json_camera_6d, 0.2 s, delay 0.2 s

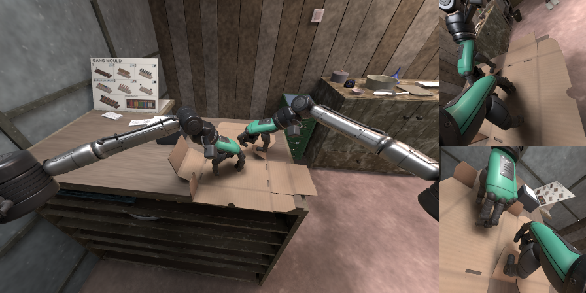R 116 10 598, -11 74 66, -94 -30 18, 18, tips 17 23 105, 17 69 106, 6 43 71, -9 40 63, -21 39 57. L 25 75 530, -2 78 62, -93 22 -31, 59, tips 15 -11 124, 25 -85 126, 7 -84 125, -10 -40 66, -21 -39 60. Base. Head 6 32. Camera 422, -1 -78 -63
{"right": {"position": [0.116, 0.010, 0.598], "rotation": [-0.332, 0.600, -0.727, -0.936, -0.302, 0.178], "gripper": 0.018, "thumb": [0.017, 0.023, 0.105], "index": [0.017, 0.069, 0.106], "middle": [0.006, 0.043, 0.071], "ring": [-0.009, 0.040, 0.063], "little": [-0.021, 0.039, 0.057]}, "left": {"position": [0.025, 0.075, 0.530], "rotation": [0.373, 0.586, -0.719, -0.928, 0.216, -0.305], "gripper": 0.059, "thumb": [0.015, -0.011, 0.124], "index": [0.025, -0.085, 0.126], "middle": [0.007, -0.084, 0.125], "ring": [-0.010, -0.040, 0.066], "little": [-0.021, -0.039, 0.060]}, "base": [0.000, 0.000, 0.000], "head": [0.099, 0.552]}

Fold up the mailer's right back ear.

{"right": {"position": [0.110, 0.022, 0.611], "rotation": [-0.332, 0.603, -0.725, -0.937, -0.297, 0.183], "gripper": 0.011, "thumb": [0.018, 0.028, 0.104], "index": [0.018, 0.063, 0.106], "middle": [0.006, 0.043, 0.068], "ring": [-0.010, 0.041, 0.061], "little": [-0.021, 0.040, 0.055]}, "left": {"position": [0.025, 0.091, 0.542], "rotation": [0.371, 0.582, -0.724, -0.926, 0.173, -0.336], "gripper": 0.068, "thumb": [0.015, -0.012, 0.124], "index": [0.025, -0.100, 0.124], "middle": [0.006, -0.088, 0.127], "ring": [-0.010, -0.040, 0.066], "little": [-0.021, -0.039, 0.060]}, "base": [0.000, 0.000, -0.001], "head": [0.097, 0.552]}
